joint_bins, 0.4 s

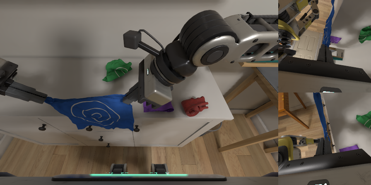R joints 89 37 -86 135 86 -56 12, 279 29 1026, 1 61 -79, 100 -2 -1, 2. L joints 125 103 -122 125 128 -78 110, 283 270 1023, -1 -72 -69, 100 -2 0, 2. Torso joints 422. Base. Head 0 54. Camera 113 0 1285, 58 0 -81, 0 -100 0

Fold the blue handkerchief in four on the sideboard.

107 130 109 116 110 142 115 0 99 111 114 115 125 157 105 1 130 128 128 128 128 128
